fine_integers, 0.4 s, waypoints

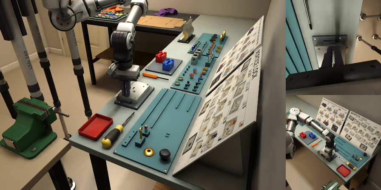R 586 -87 43, 0 1 -100, -98 -17 -1, 8. Camera 967 -723 529, -36 75 -56, 91 42 -2
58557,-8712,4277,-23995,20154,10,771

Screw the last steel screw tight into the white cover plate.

58554,-8714,4077,-11794,29081,12,0
